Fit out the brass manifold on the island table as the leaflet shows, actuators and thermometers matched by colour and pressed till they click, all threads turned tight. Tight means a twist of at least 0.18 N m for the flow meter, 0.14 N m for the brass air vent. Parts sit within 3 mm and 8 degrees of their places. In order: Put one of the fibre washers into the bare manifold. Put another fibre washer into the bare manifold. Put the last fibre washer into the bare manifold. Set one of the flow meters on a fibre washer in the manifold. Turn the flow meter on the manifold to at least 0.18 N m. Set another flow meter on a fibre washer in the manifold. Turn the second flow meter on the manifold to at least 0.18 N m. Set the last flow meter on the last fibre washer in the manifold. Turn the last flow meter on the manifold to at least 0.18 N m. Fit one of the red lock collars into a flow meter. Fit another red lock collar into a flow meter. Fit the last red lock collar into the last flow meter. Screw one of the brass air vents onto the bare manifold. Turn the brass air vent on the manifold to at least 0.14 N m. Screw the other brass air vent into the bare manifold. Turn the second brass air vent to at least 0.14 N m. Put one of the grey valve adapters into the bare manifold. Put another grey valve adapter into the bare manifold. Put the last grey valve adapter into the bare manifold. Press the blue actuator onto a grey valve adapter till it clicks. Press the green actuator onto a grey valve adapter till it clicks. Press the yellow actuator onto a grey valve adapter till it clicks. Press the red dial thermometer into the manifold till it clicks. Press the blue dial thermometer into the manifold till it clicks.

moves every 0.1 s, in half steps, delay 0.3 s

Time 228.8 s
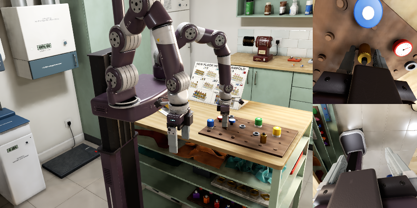C521 R512621465499600500451500413094e490501484 L588678611500600500528500596044e572552608

L497498499500500500460
L497498499500500500460
L497498499500500500471
hold
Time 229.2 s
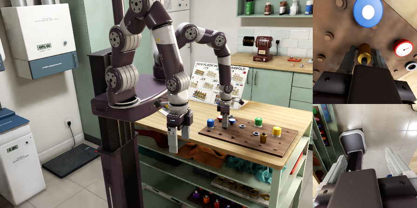C521 R512621465499600500451500413094e490501484 L588678611500600500528500596029e572553608

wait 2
L495480503500498500500
L490460511500494500500
L476446534500486500500
L459444556500478500500
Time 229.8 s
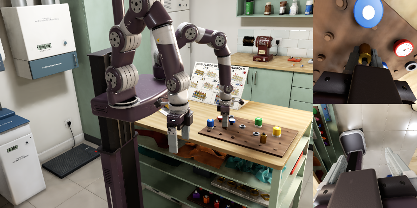C521 R512621465499600500451500413094e490501484 L588676612500600500527500596029e572551608

L450452571500470500500
L447464578500466500500
L448472575501464502500
L448476572501464502500
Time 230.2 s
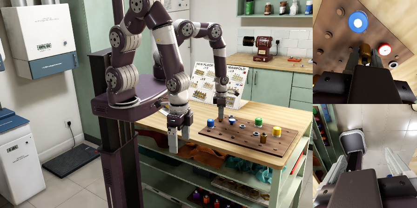C521 R512621465499600501451500413094e490501484 L580665624501600500509500600029e565541616

L449478569501466502500
L452478567501466502500
L452480567501464502500
L452478567500464500500
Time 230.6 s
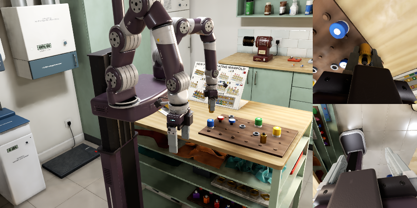C521 R512621465499600501451500413094e490501484 L571661637501600500487500599029e556535628

L452478567500464500500
L452478567501464502500
L451478568501466502500
L450478571501466502500
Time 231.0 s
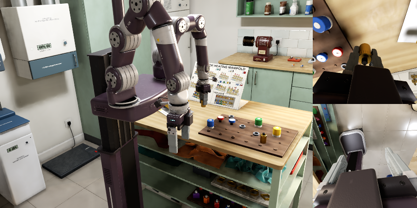C521 R512621465499600501451500413094e490501484 L561657651501600499461501592029e547532637

L448478575501464502500
L444478577501464502500
L444480580501468502500
L445484579503472501500
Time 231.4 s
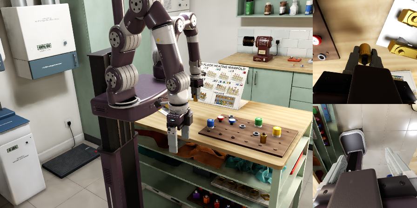C521 R512621465499600501451500413094e490501484 L551652666500600499439501579029e537530644

L457500560503480501500
L473512536501490502500
L486510516500496500500
L496502505
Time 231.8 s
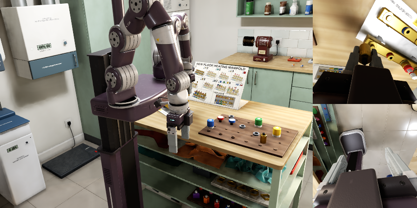C521 R512621465500600500451500413094e490501484 L540650682500600500424500565029e528531651

hold
hold
hold
hold
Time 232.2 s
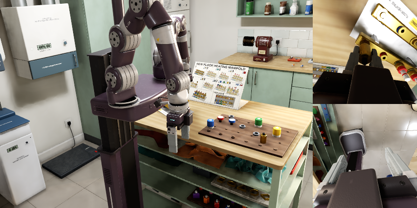C521 R512621465499600500451500413094e490501484 L539652684500600500423500564029e527533653

hold
L501498497
hold
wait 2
L498498497
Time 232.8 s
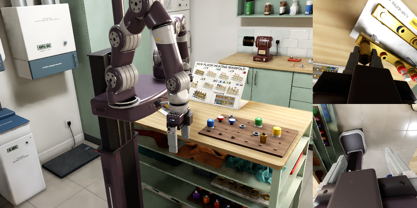C521 R512621465499600500451500413094e490501484 L539652684500600500423500564029e527533653

L498500497
L498502497
L498504497
L499504498
L499504498
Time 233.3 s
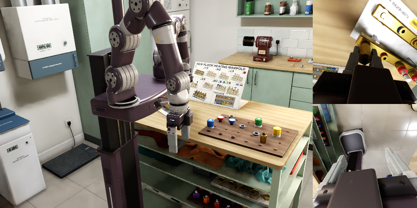C521 R512621465499600500451500413094e490501484 L539653684500600500423500564029e527534653

L499502498
L499502498
L499504498
L499506498
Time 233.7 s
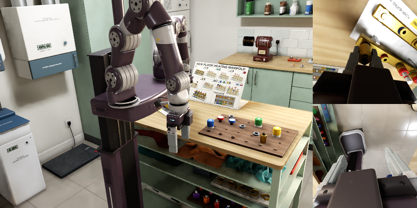C521 R512621465499600500451500413094e490501484 L539654684500600500423500564029e528535653

L499504498
L499504498
hold
hold
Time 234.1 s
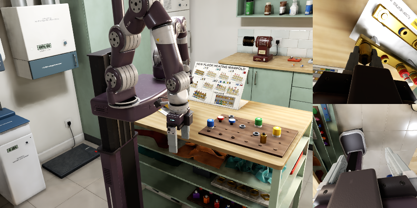C521 R512621465499600500451500413094e490501484 L539656684500600500423500564029e528536654

hold
L499502498500544500500
L501502497501588502500
L499502498501606502500
L499502498501608502500
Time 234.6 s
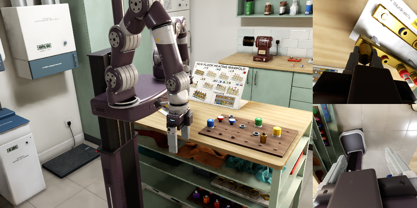C521 R512621465499600500451500413094e490501484 L539656684500600500425500567029e528536654

L499502498501610502500
L499502498501610502500
L500502500501608502500
L500502500503608501500
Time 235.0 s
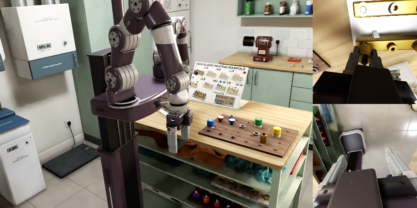C521 R512621465500600500451500413094e490501484 L539656684500600500494501600029e528536654

L500502500503610501500
L500502500503610501500
L500502500503608501500
L500502500503608501500
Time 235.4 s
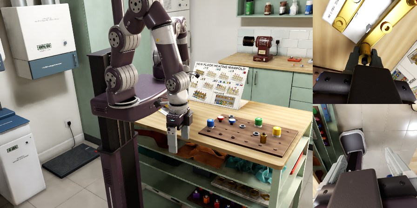C521 R512621465500600500451500413094e490501484 L539656683500600499568500573029e528536654

L500502500503610501500
L501502502503608501500
L501502502503608501500
L501502502503610501500
